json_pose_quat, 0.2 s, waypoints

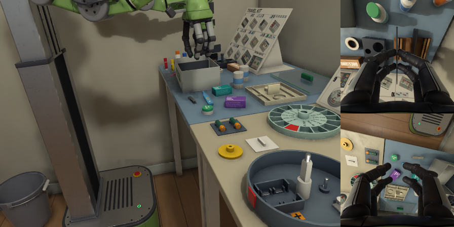R 434 -339 997, 0 0 -100, -22 97 0, 24, tips 18 -20 147, 18 20 147, -18 20 147, -18 -19 146. L 632 250 902, 1 0 -100, -10 100 0, 0, tips 18 6 146, 18 -8 146, -18 -7 146, -18 7 145. Base. Camera 247 -1069 1147, 10 91 -41, 98 -16 -11
{"right": {"position": [0.434, -0.339, 0.997], "rotation": [0.001, -0.112, 0.994, 0.002], "gripper": 0.024, "thumb": [0.018, -0.020, 0.147], "index": [0.018, 0.020, 0.147], "middle": [-0.018, 0.020, 0.147], "ring": [-0.018, -0.019, 0.146]}, "left": {"position": [0.632, 0.250, 0.902], "rotation": [0.005, -0.048, 0.999, 0.002], "gripper": 0.000, "thumb": [0.018, 0.006, 0.146], "index": [0.018, -0.008, 0.146], "middle": [-0.018, -0.007, 0.146], "ring": [-0.018, 0.007, 0.145]}, "base": [0.000, 0.000, 0.000]}

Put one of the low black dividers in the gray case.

{"right": {"rotation": [0.002, -0.112, 0.994, 0.002], "gripper": 0.025, "thumb": [0.018, -0.021, 0.146], "ring": [-0.018, -0.020, 0.146]}, "left": {"position": [0.620, 0.226, 0.943], "rotation": [0.000, -0.035, 0.999, 0.000], "thumb": [0.018, -0.008, 0.139], "index": [0.018, 0.012, 0.136], "middle": [-0.018, 0.011, 0.136], "ring": [-0.018, -0.011, 0.137]}}
